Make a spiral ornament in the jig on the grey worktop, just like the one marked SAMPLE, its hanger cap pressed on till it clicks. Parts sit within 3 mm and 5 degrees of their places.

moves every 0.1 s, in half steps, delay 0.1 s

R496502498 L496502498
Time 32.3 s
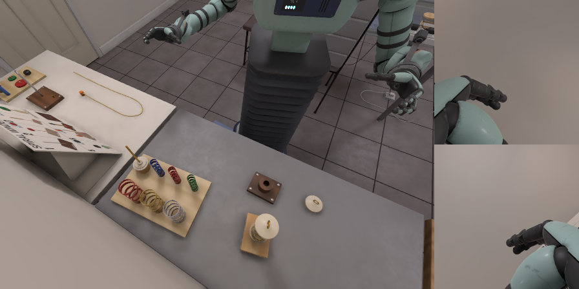C559 R452590404534483408409471472080t513490603i518589604m503590605e505605502 L588578329404486476476501597080t513510603i518411604m503411605e658625411

R496504498m500499500
Ri498500500m500484499
Ri496500500m500463488
Ri496500500m501452468
Ri497500500m502463463
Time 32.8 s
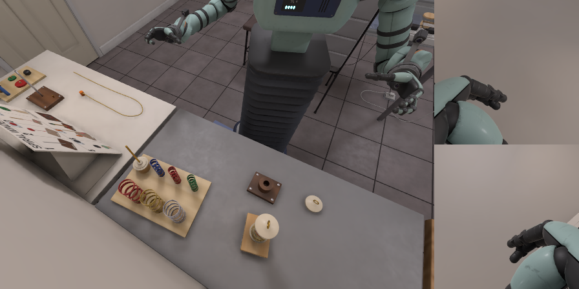C559 R452590404534483408409471472074t513490603i515589604m503564600e505605502 L588578329404486476476501597080t513510603i518411604m503411605e658625411

Rm502483472
hold
Rm500498494
Rm500499495
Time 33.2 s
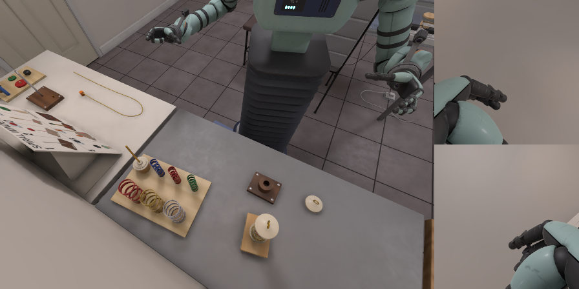C559 R452590404534483408409471472061t513490603i513589604m505537566e505605502 L588578329404486476476501597080t513510603i518411604m503411605e658625411

R496504495
R488506484502500496500
R478508465503502490500
R468512445506502485500e457504491
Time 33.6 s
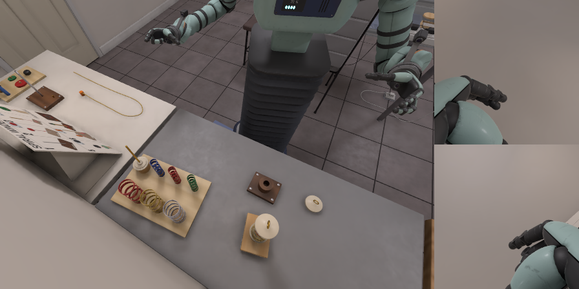C559 R451591402533483407408473472060t513489603i513589604m505536562e503605501 L588578329404486476476501597080t513510603i518411604m503411605e658625411

R460518422510502481500e432506484
R457524402517500477500e412506469
R458528387524500477500
R466532377535500478500e388492442
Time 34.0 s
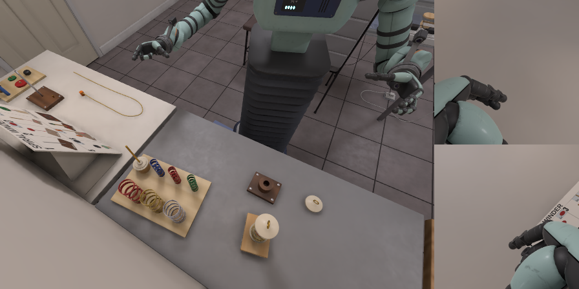C559 R442594383531486406405489470060t513489603i513589604m505536562e486608495 L588578329404486476476501597080t513510603i518411604m503411605e658626411

R474536375545500483500
R483536380553500490500
R482530393560502498500e390450414
R483522414564504507500e400436412
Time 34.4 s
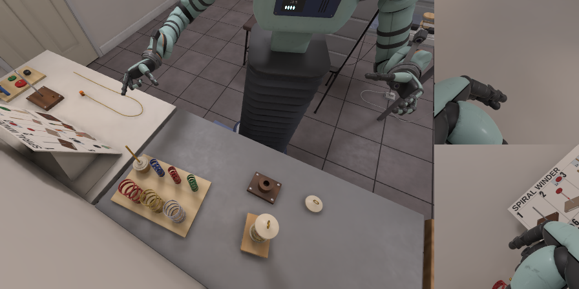C559 R437603355531520407405511471060t513489603i513589604m505536562e453602473 L588578329404486476476501597080t513510603i518411604m503411605e659625411

R479512437563504513500e414424420
R473500458559508520500e428418427
R468486476553510524500e444416438
R464480490544510524500e460422451
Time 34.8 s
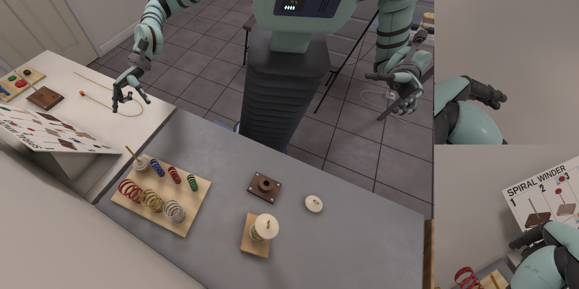C559 R431604345521560423402509481060t513489603i513589604m505536562e437586456 L588578329404486476476501597080t513510603i518411604m503411605e659625411

R468478496534508521500e472434467
R475482500526508516500e482452479
R484488500516506508500
R492498498
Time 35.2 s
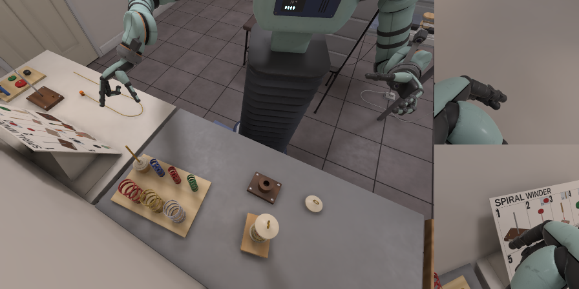C559 R426600346509575435401500487060t513489603i513589604m505536562e433577450 L588578329404486476476501597080t513510603i518411604m503411605e659625411

R495504497502500501500
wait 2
R497504496
hold
R496506495
R494508494
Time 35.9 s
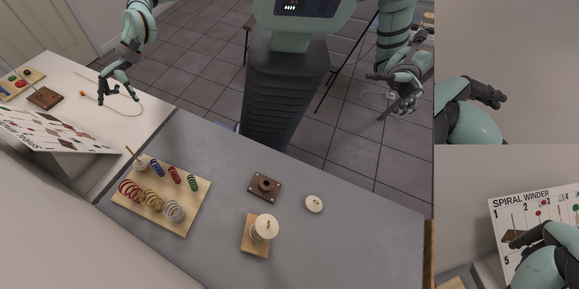C559 R426599346508576436401500487060t513489603i513589604m505536562e433576449 L588578329404486476476501597080t513510603i518411604m503411605e659625411

hold
hold
hold
R497510496e503512504 L496508498e508502511
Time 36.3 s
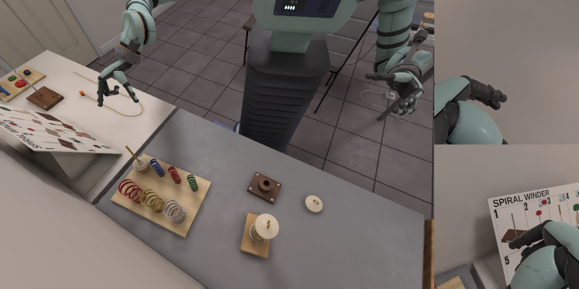C559 R426600346508576436401500487060t513489603i513589604m505536562e433576449 L588578329404486476476501597080t513510603i518411604m503411605e659625411

R496524495e508548502 L496522495e500520513
R496540495e512578499 L496540495e497538514
R496554495e514590499 L496550495e499546515
R497556494e517590498 L497552496e500546516
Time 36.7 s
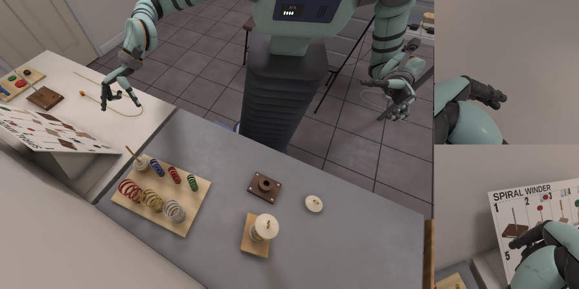C559 R425606346508577436401500487060t513489603i513589604m505536562e435586448 L588584329404486476476501597080t513510603i518411604m503411605e657630412

R497550496e517584498 L499548497e503544515
R498538499e514576496 L498538499e502544508
R497522501e512562495 L497520501e500536500
R496508498e509536496 L497504501
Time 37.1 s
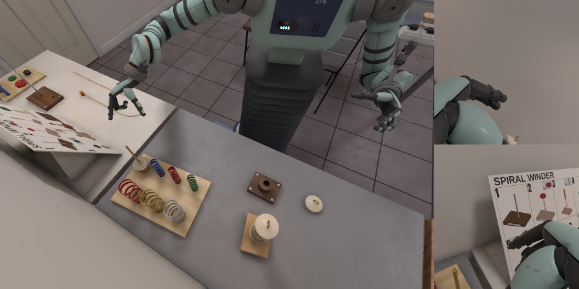C559 R426615346509577436401500487060t513489603i513589604m505536562e438605446 L588593329404486476476501597080t513510603i518411604m503411605e655641413

hold
R498504499
L496504498
hold
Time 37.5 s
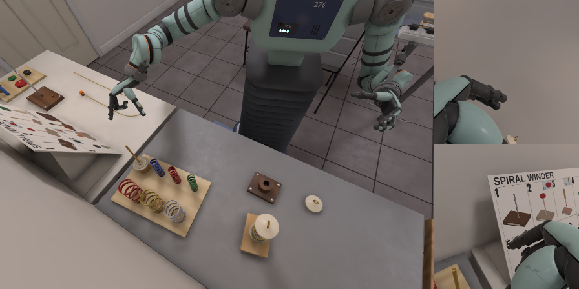C559 R426615346508576436401500487060t513489603i513589604m505536562e439610445 L588593329404486476476501597080t513510603i518411604m503411605e654644412

R496520495t500505501i500495501
R496546495t500509500i499490499
R496562498t500512495i500488494
R498562499t500513489i500487487
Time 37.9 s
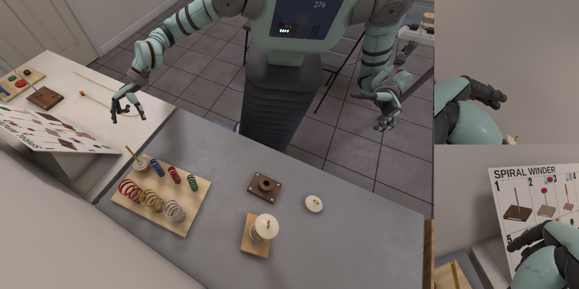C559 R425621345508577436401500487050t513496604i513581604m505536562e440612446 L588593329404486476476501597080t513510603i518411604m503411605e654644412

R498546499t500512487i500489488
R496524498t500511490i500490492
Rt501511495i501490497
R497504496500498500500t501510498i502489500
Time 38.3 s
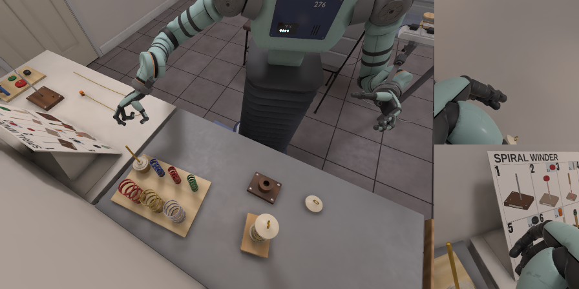C559 R425628346508576436401500487025t513513591i513565591m505536562e443616447 L588593329404486476476501597080t513510603i518411604m503411605e654644412

Rt501512499i501490500
R496504498500500500500t501509500i501495500
Ri500496500
Rt499496500i500496499
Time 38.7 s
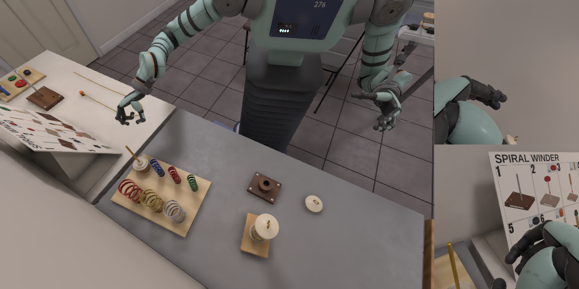C559 R425627346509576436401500486009t514524591i515556591m505536562e443616447 L588593329404486476476501597080t513510603i518411604m503411605e654644412

R496506498t499495500i500499500
R496506500t500501500
Rt501503500
Rt501504500
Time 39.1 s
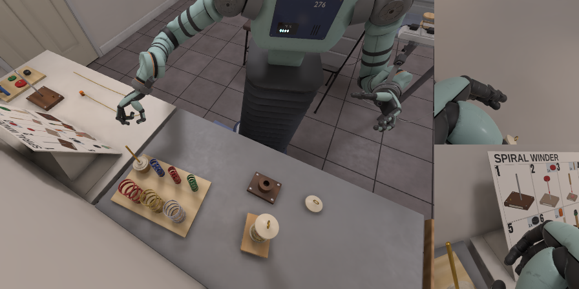C559 R425628346509576436401500486011t514522591i515554591m505536562e443616448 L588593329404486476476501597080t513510603i518411604m503411605e654644412

Rt500504498i501494498m500501499
R497506494t500501500i500499500m500501500
R495516475t500504499i500496499
R493530453500502500500t500499501i499503501m500500501
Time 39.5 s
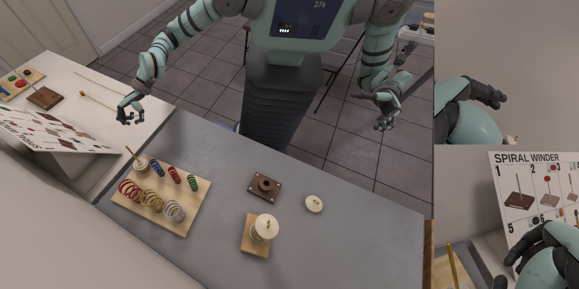C559 R425628345509576436401500486006t514525590i515552591m505537561e443616447 L588593329404486476476501597080t513510603i518411604m503411605e654644412

R492538439
R490538434498502499500
R492532443
R497526455500502500500e505506464
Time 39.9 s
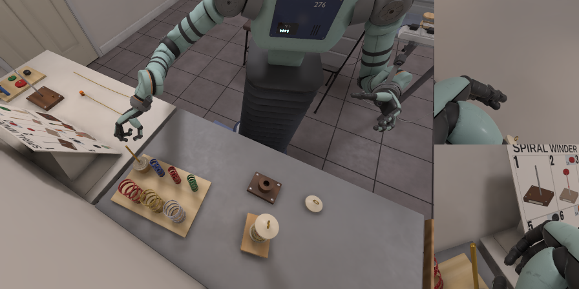C559 R424635331508576436401500488008t514525591i515554591m505537562e445620434 L588593329404486476476501597080t513510603i518411604m503411605e654644412

R500520462
R500516466
R501512478
hold
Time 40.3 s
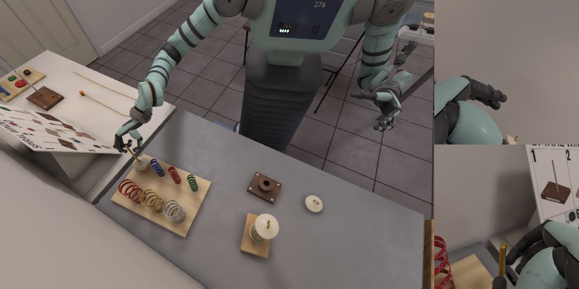C559 R424638325507576436401500489008t514524591i515554591m505537562e446621428 L588593329404486476476501597080t513510603i518411604m503411605e654644412

hold
hold
R497504501
Rt500503500i500497500
Rt500505500i500495500
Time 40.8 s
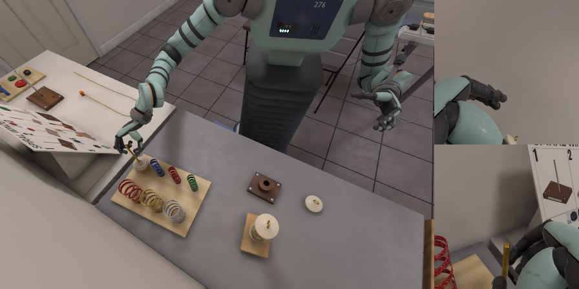C559 R424638325507576436401500489008t514524591i515554591m505537562e446621427 L588593329404486476476501597080t513510603i518411604m503411605e654644412

R498506499
Ri500495500
Ri500495500
Rt500502500i500495500
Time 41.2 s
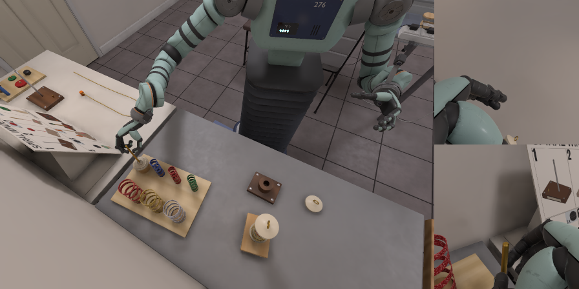C559 R425638325507576436401500489002t514529591i515550592m505537562e446621428 L588593329404486476476501597080t513510603i518411604m503411605e654644412

Rt500502500i501495500
Rt500504500i500497500
Rt500501499i500498499
Rm500500498
R496504498m500500497
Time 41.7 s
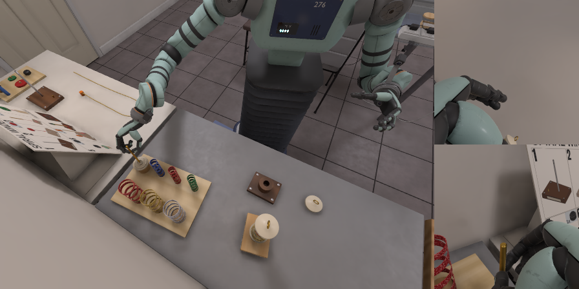C559 R425638325507576436401500489000t514531591i515546593m505537562e446621428 L588593329404486476476501597080t513510603i518411604m503411605e654644412

R496498498t501503499i501497499
R496492498t501503499m500500498
hold
hold
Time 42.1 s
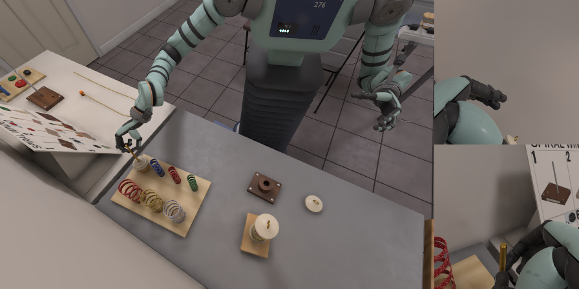C559 R424637325507576436401500489000t514530591i516545592m505537559e446621428 L588593329404486476476501597080t513510603i518411604m503411605e654644412

R497504496i500498499m500500499
hold
Rt500502499
hold
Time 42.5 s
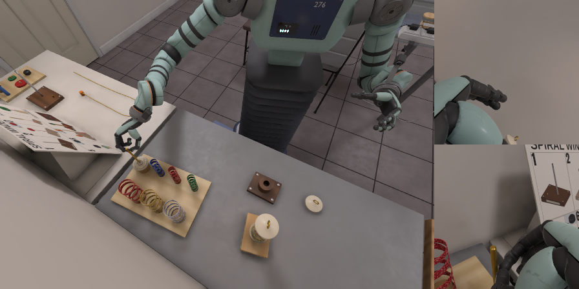C559 R424636325507576436401500489000t515532590i516543591m506537558e446621427 L588593329404486476476501597080t513510603i518411604m503411605e654644412

R498508499
R498516499t500501500
R497516496i500500499
Rt500497500i499505500m500500502
R496506498t500493501i499510500m500499503
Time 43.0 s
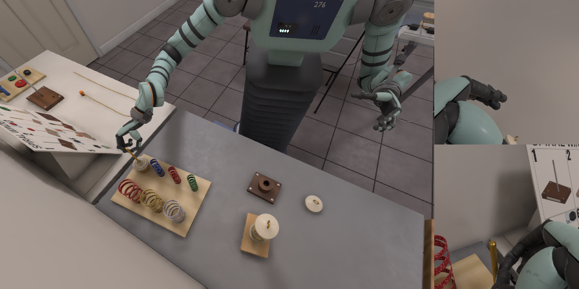C559 R425638325507576436401500489000t515533590i516543591m506537558e447621428 L588593329404486476476501597080t513510603i518411604m503411605e654644412

R496506498t500492502i499510501m500499503
Rt500494500m500500502
Rt500497500m500501502
hold
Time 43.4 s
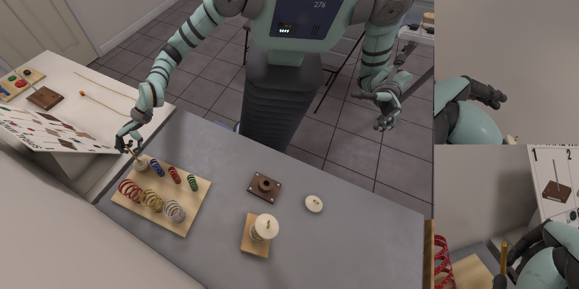C559 R424638325507576436401500489006t515526591i515553592m506536561e447621428 L588593329404486476476501597080t513510603i518411604m503411605e654644412

hold
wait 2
R497504496
R497504494t500503500i500497500
Rt500505500i500495500
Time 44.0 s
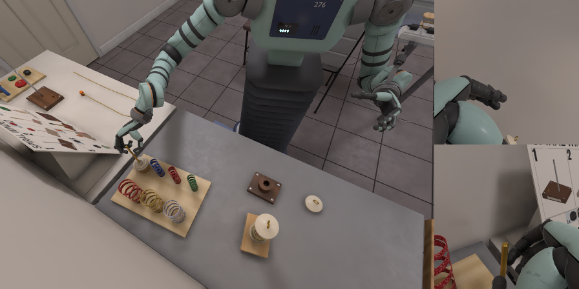C559 R424638325507576436401500489008t515525591i515554592m506537562e447621428 L588593329404486476476501597080t513510603i518411604m503411605e654644412

Ri500495500
Ri501495500
Rt500502500i501495500
Rt500502500i501495500
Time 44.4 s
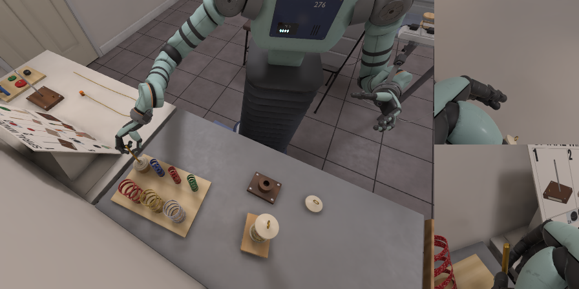C559 R424638324507576436401500489001t515529591i516548592m506537562e447621427 L588593329404486476476501597080t513510603i518411604m503411605e654644412

Rt500503500i500495499
Rt500500499i500498499m500500499
Ri500499498m500500498
R496500498m500500497
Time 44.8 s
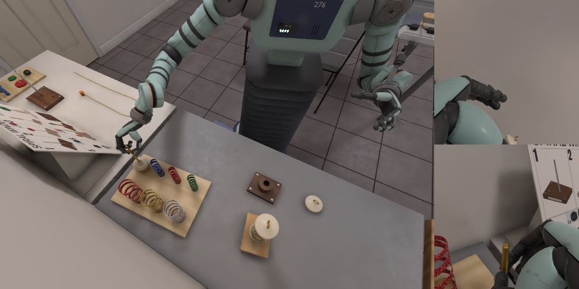C559 R424638324507576436401500489000t515529591i516545592m506537562e447621427 L588593329404486476476501597080t513510603i518411604m503411605e654644412

R496494498t500503499i500498499
R497494496m500500498
hold
hold
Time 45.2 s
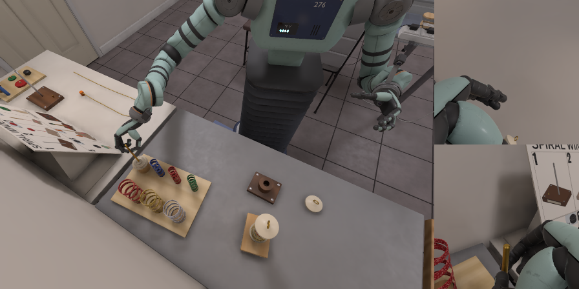C559 R424636324507576436401500489000t514530590i516545592m506537559e446621427 L588593329404486476476501597080t513510603i518411604m503411605e654644412

Rm500500499
R496502498
R496482498
R496458498
R499432497e481474492
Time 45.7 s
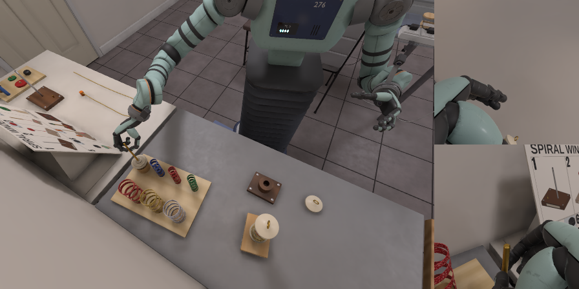C559 R424631324507576436401500489000t514530591i516545592m506537558e445620426 L588593329404486476476501597080t513510603i518411604m503411605e654644412

R502416496e478466486
R508414498
R515422497
R528446495501496498500
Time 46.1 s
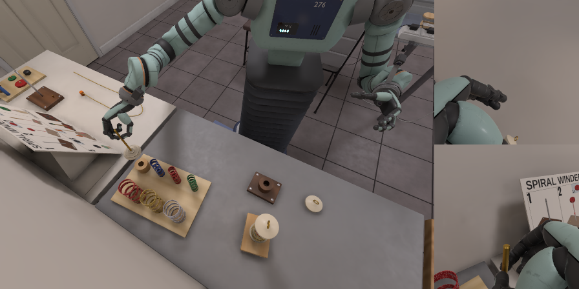C559 R427612324507576435401500489000t514530591i516545592m506537558e442613421 L588593329404486476476501597080t513510603i518411604m503411605e654644412

R540472494501492498500
R553494494500488500500
R566508495500482500500
R576510493500478500500
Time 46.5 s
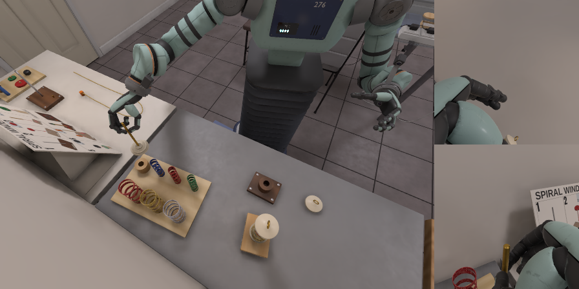C559 R437608324512576436402500482000t514530591i516545592m506537558e442613419 L588593329404486476476501597080t513510603i518411604m503411605e654644412

R582510492501474498500e506506494
R588514493501472498500e506506492
R592518493501472498500
R595520492501474498500
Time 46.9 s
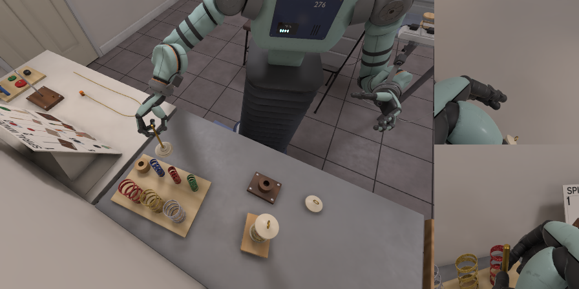C559 R457610323523576440407500463000t514530591i516545592m506537558e444616418 L588593329404486476476501597080t513510603i518411604m503411605e654644412

R596522490501474498500
R598524491499474497500
R598524491498474499500
R596522490500474500500
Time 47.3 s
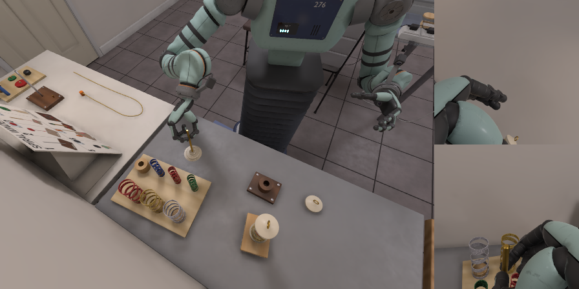C559 R482615321536576446417500444000t514530591i516545592m506537558e451621412 L588593329404486476476501597080t513510603i518411604m503411605e654644412

R595522492501474498500
R597522493501476498500
R595524492501476498500e536514463
R593522491501476498500e536510463
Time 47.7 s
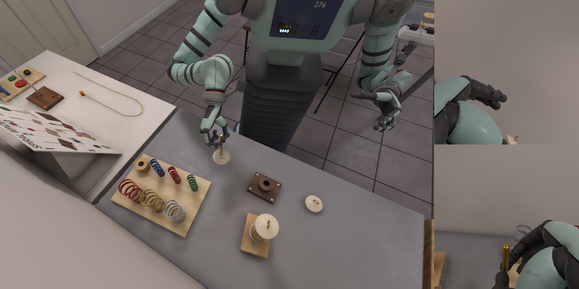C559 R504619319545576454429500430000t514530591i516545592m506537558e458625404 L588593329404486476476501597080t513510603i518411604m503411605e654644412

R589520491501476498500e539512464
R574518492500480500500e537512470
R560516494498484499500e529508475
R541512495499488497500
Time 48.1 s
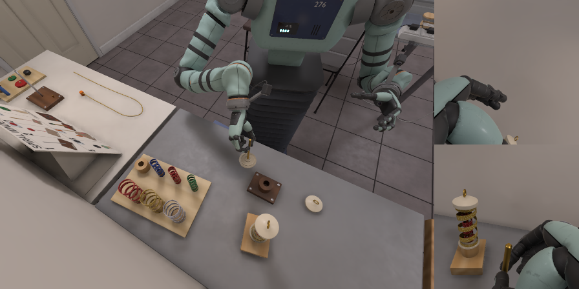C559 R521622318551576460439500421000t514530591i516545592m506537558e463626399 L588593329404486476476501597080t513510603i518411604m503411605e654644412

R527510496501492498500
hold
R501504498
hold
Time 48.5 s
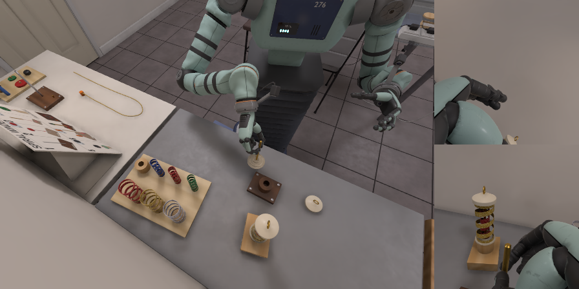C559 R526623318553576463443500418000t514530591i516545592m506537558e466627397 L588593329404486476476501597080t513510603i518411604m503411605e654644412

hold
R504504488
R511504479
R519506469
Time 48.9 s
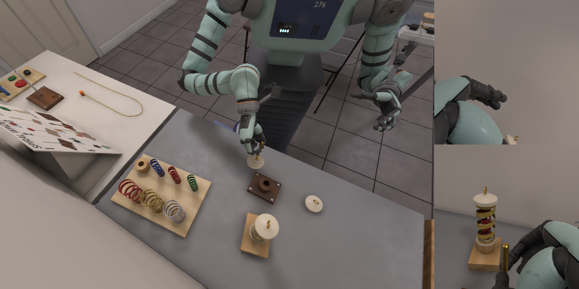C559 R527623317553576463443500418000t514530591i516545592m506537558e467627396 L588593329404486476476501597080t513510603i518411604m503411605e654644412

R525508461
R529508459
R528512461501500498500
R522518467
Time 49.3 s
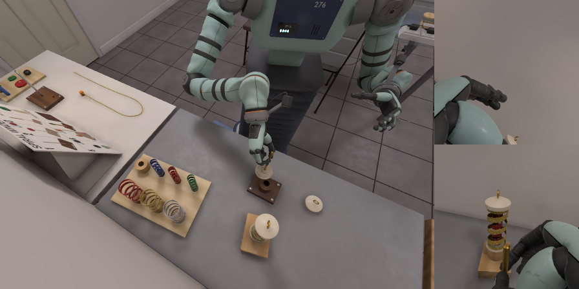C559 R534625308554576464443501418000t514530591i516545592m506537558e474626388 L588593329404486476476501597080t513510603i518411604m503411605e654644412

R516522474
R507526488500500500500
R500528496
R498532499
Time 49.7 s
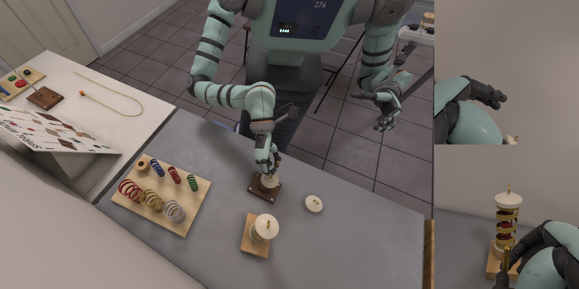C559 R537629305554576464443501418000t514530591i516545592m506537558e476626388 L588593329404486476476501597080t513510603i518411604m503411605e654644412

R496532498
R497528496e501504503
R496524498
R496520498
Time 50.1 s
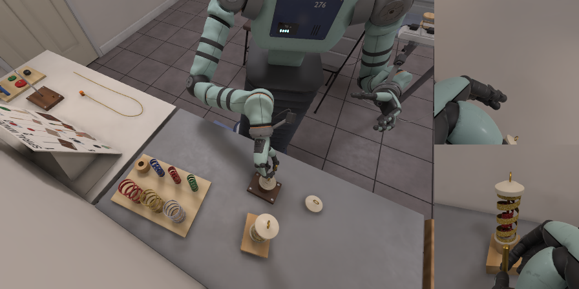C559 R537635305554576464443501418000t514530591i516545592m506537558e476627389 L588593329404486476476501597080t513510603i518411604m503411605e654644412

R496514498
hold
hold
R499504497
hold
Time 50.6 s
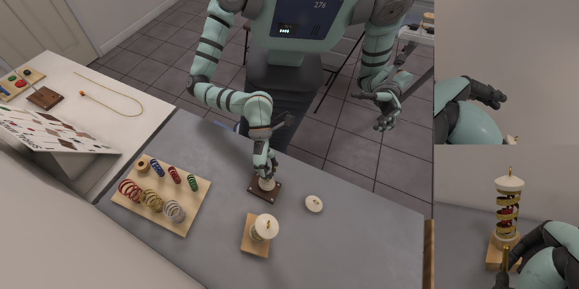C559 R537636305554576464443501418000t514530591i516545592m506537558e475628390 L588593329404486476476501597080t513510603i518411604m503411605e654644412

hold
R496504498
Rt501501500i500499501
Rt501496505i498508508m500500501
Rt500481514i496525514
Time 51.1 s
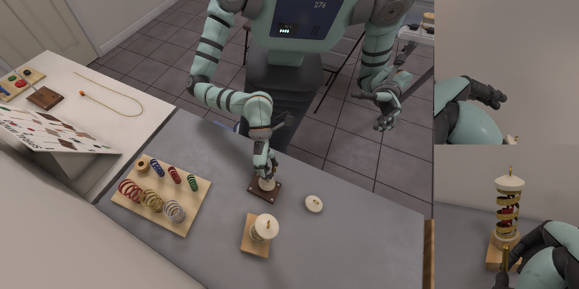C559 R537637305554576464443501418000t514530591i515546593m506537558e475628390 L588593329404486476476501597080t513510603i518411604m503411605e654644412

Rt500466513i496538510m500500502
Rt498466507i498534503
Rt499478501i501520498m499500503
Rt499489498i502508498
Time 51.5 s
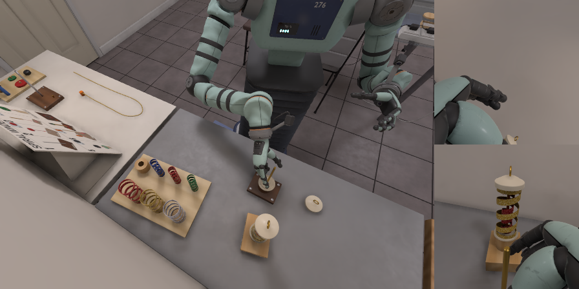C559 R537637305554576464443501418050t514498605i511584605m506537560e475628390 L588593329404486476476501597080t513510603i518411604m503411605e654644412

Rt499495499i501503499
Rt499497499m500500501
Ri500501500
hold
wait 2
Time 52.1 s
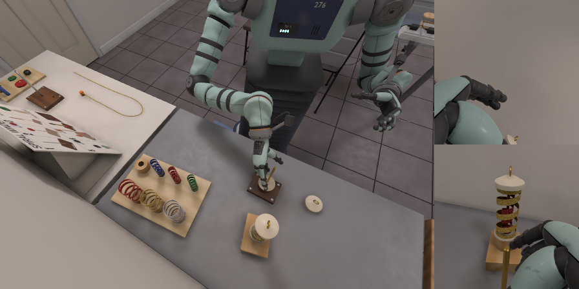C559 R537637305554576464443501418061t513490603i513589604m505537562e475628390 L588593329404486476476501597080t513510603i518411604m503411605e654644412

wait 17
R482488508t500505501i500495501
R462474520t500507501i500493501
R440470527500502500500t500512501i500488501
R423472529500504500500t500514501i500486501e453490529
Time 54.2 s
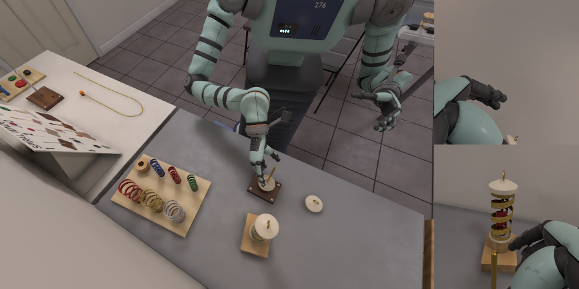C559 R533633307554576464443501418055t513493604i513584605m505537562e472628392 L588593329404486476476501597080t513510603i518411604m503411605e654644412

R412486525500512500500t500513500i500487500e453492536
R408500519500522500500t500512500i500488500e464500542
R405506517498526499500t500502500i500498500e468500547
R400508517498524499500t500504500i500497500m500500498
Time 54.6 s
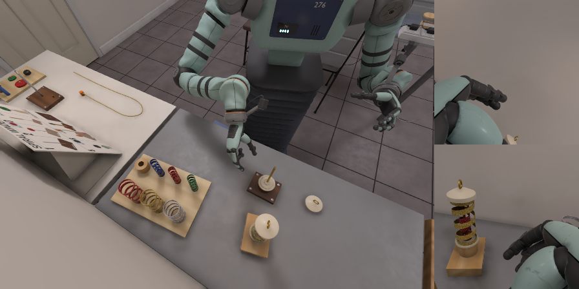C559 R512629314549576457433501425030t513510605i513567605m505537562e459626404 L588593329404486476476501597080t513510603i518411604m503411605e654644412

R400510517500522500500t500503500i500497500m500499500
R400510517500522500500t500503500
R401508515498524499500t500499500i500499500m500500501
R401508515498524499500t500503500i500496500m500500499e473488547
